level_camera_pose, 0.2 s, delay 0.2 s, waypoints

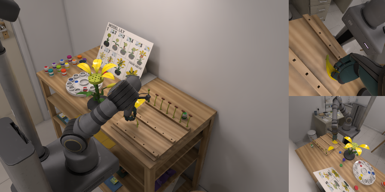R -52 946 971, 29 88 38, -61 47 -64, 1, tips 14 34 102, 19 48 104, 4 48 102. Base. Camera 1022, 0 64 77, 100 0 0
R487736493529588538439547436001t500500500i500500500m500500500 B500500500

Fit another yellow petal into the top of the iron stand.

R487732493528588538440547436000t501512494i499494498m499495498
